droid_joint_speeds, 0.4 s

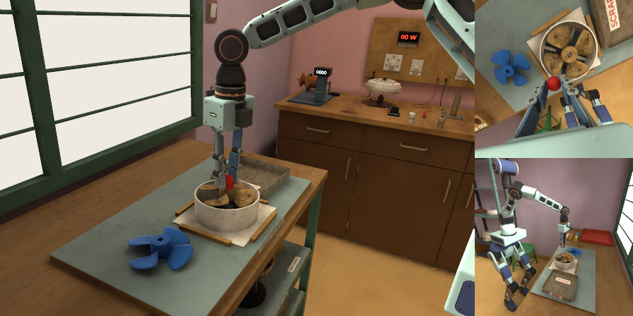R joints 18 44 48 90 -36 62 -140, 558 128 168, 1 0 -100, -3 -100 0, 30. Torso joints 348. Base. Camera 93 664 510, 58 -71 -39, -76 -64 4

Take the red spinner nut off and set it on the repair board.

[-0.42, -0.23, -0.22, 0.38, 0.19, -0.32, 1.43, 0.83, 0.000, 0.000, 0.000, 0.000]
